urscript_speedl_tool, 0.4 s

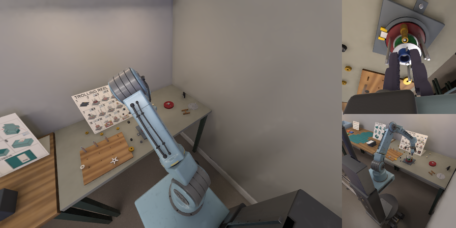R -175 589 595, 0 100 0, 95 0 -32, 15. Base. Camera 1512, 0 70 71, 100 0 0

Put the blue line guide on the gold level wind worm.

speedl(in_tool([0.003, 0.005, 0.039, 0.00, 0.00, 0.09]), a=5)
rq_move(255)
set_base([0.000, 0.000, 0.000])
